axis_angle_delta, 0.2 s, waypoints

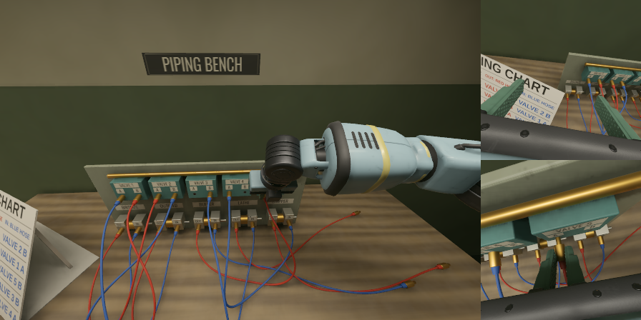R 539 -76 1072, 48 3 -88, 5 -100 -1, 15. L 360 516 1251, 83 -9 -55, -11 -99 0, 110. Base. Camera 169 0 1405, 87 0 -49, 0 -100 0

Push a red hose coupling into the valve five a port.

right position: 0.6 0.0 0.0; gripper: 0.0
left position: 0.0 0.0 0.0
base: 0.0 0.0 0.0
